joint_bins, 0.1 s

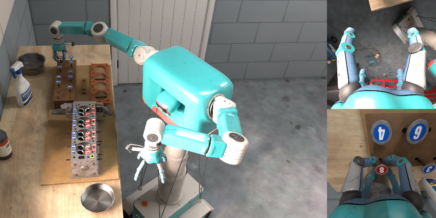R joints 29 92 -56 32 118 -78 -67, 243 -835 102, 1 1 -100, 98 20 1, 27, tips 0 -20 123, 19 0 124, 0 21 123, -21 0 123. L joints 98 68 -74 97 -71 98 -39, 460 277 311, 0 0 -100, 0 -100 0, 126, tips 0 73 123, 73 0 123, 0 -73 123, -73 0 123. Torso joints 495. Base. Camera 1070 911 1441, -52 -52 -68, -75 66 8

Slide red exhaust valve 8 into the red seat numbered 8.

128 128 128 128 128 128 128 38 128 129 128 127 128 128 128 127 128 129 128 128 128 128 128 128 128 128 128 255 128 128 128 128 128 128 128 128 128 128 128 128 128 128 128 128
